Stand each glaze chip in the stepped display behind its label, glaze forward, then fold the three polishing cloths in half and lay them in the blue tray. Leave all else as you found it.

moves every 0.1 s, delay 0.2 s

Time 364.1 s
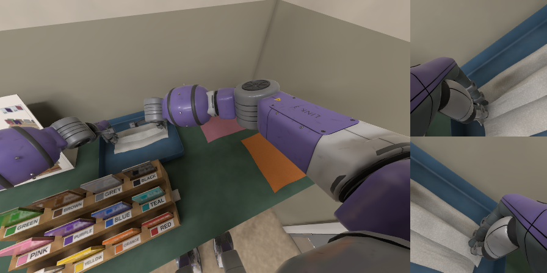C555 R447621353498600503461496592000t513541624i522547624m504551626r487547622e529553313 L402622334498600503539504408000t516460625i522447627m505449626r487453622e385547245 E485555

hold
hold
R500502500 L500501500
R500505500499500499500 L500504499499500499500
R501507499 L501507499
R501506499 L501507499499500500500
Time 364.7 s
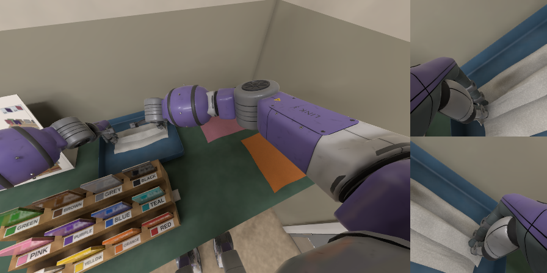C555 R447622353498600503461497592000t513541624i522547624m504551626r487547622e529553313 L401622334498600503539503408000t516460625i522447626m505449626r487453622e385547244 E485555

R501506499499500500500 L501506499499500500500
R500506499 L500506498499500499500
R500507498499500499500 L500507498499500499500
R501507499 L500506499
R501505500 L501504500499500500500
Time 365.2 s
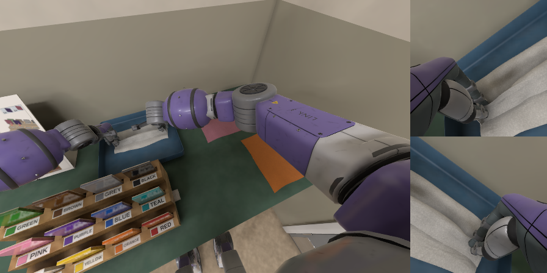C555 R448626352499600501461499592000t513541624i522547624m504551626r487547622e528555312 L402626333500600501539501408000t516460625i522447627m505449626r487453622e385548245 E485555

hold
L500500500
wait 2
R500501500 L500501500
hold
R500502500 L500502500
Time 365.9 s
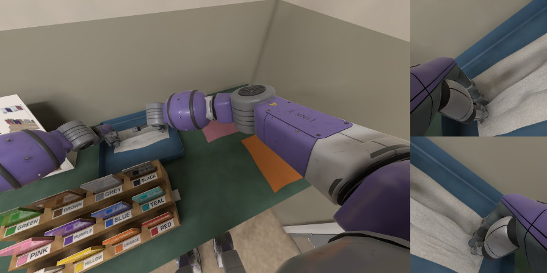C555 R448627352500600501461499592000t513541624i522547624m504551626r487547622e528556311 L402627333500600500539500408000t516460625i522447626m505449626r487453622e386549246 E485555

L500503500
L500503500
R500502500 L500503500
hold
L499503500
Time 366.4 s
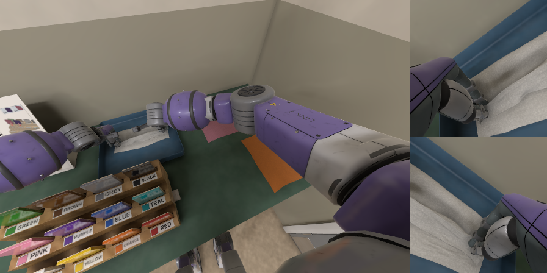C555 R448628352500600501461499592000t513541624i522547624m504551626r487547622e528556311 L402628333500600500539500408000t516460625i522447627m505449626r487453622e386550246 E485555

R501503500
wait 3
Rt503512496i499495498m500497498r500502500 L500502499t501484494i498512496m500503498r500498500
R501502499t502502498i500505501m500504499r500508500 L500502498t500495497i499502498m499496499r500492500
R501502498t502489500i500516502m500513500r499518500 L501503498t499509499i499488500m500487500r500483500
R502502498t501483501i501520502m500516500r499522501 L501502497t499515499i499486499m500484500r500482500
R502501498t501483501i499520500m500513500r500514500 L501502496t500516500i499485499m500486501
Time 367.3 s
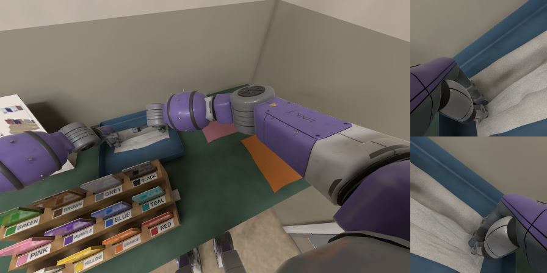C555 R448628351500600501461499592000t514542624i522548625m504553625r487549622e528556311 L402629333500600500539500408000t516460625i522446627m504449625r487451622e386550246 E485555

R501500498t500491500i499515498m500508500r501506499 L500502497i499487499m500491500r500493500
R501501498i498510498r501501499 L500502498t500506500i500490499m500494500
R501501497m500501500 L501502498m500495501
Rm500499500 L501501497t499502501i500494500m500496501
R501501497i500501500 L501502497t500495500i500501501m500500501r500502500
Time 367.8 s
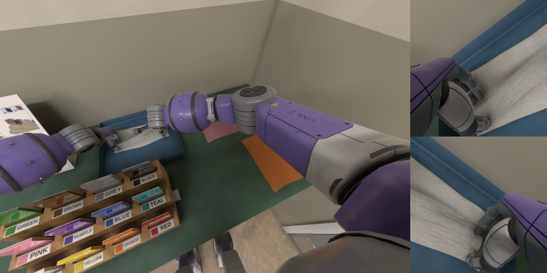C555 R449628350500600501461499592031t515525624i521572624m504570625r487569621e529556311 L403629332500600500539500408029t516474624i521429624m504432624r487432622e386550245 E485555

R501502497i500499500 L501503497t500488498i500507500m500503499
R501503498i500498501m501499500 L501503497t501485496i500510499m500505499
R501503498i500497501m501499500 L501502497t501489497
Ri501497501 Lr500501500
Ri501496501m500499500 L500502499t500501501i500501500r500502500
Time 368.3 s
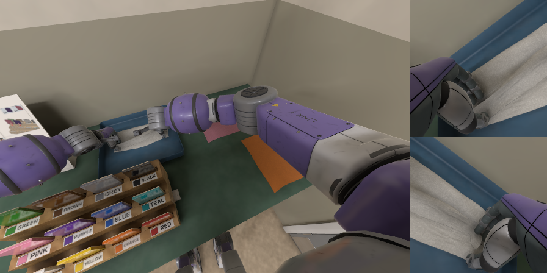C555 R449628349500600501461499592032t515524624i520574624m504569625r488569621e530557311 L403629330500600500539500408019t516465622i521430624m504433624r487433622e385550244 E485555

Lt499504502i500499501m500500501
Ri500496500 L500503500t499506502
Ri500496500 Lt499505502i500498501r500501500
Rm500501500 Lr500502500
Lt500504501
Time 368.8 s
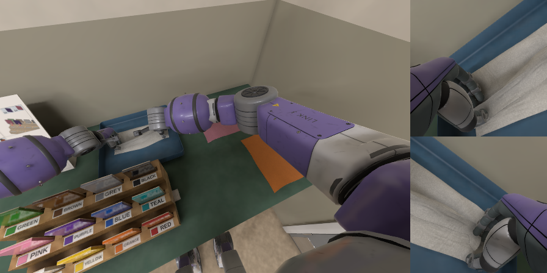C555 R449628349499600501461499592029t515524624i521570626m504568625r488569621e530557312 L403629330500600501539501408015t516464622i521434624m504435624r487436622e385550244 E485555

Lt500504501
Ri500498499
Lt500504501
R501501500 L500501499t500505501
R500497500 L500498499i500497501
R500494500m500501501 L499494500m500499501
R500491500 L499491501
R500490500i500501500 L500490500t500506501i500501500m500497500r500494500
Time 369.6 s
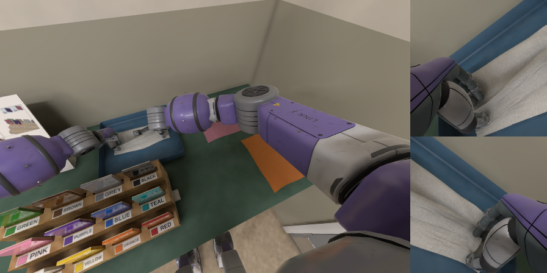C555 R449628348500600501461499592029t515524624i521567625m504569625r488569621e530556312 L403628330500600500539500408020t515469623i521431625m504435625r487437622e385550243 E485555

R500490500i500502501 L501490500m500497500
R500491500 L500491500
R500491500i500501500 L500491500
R499492500 L500492500
R500491500 L500491500
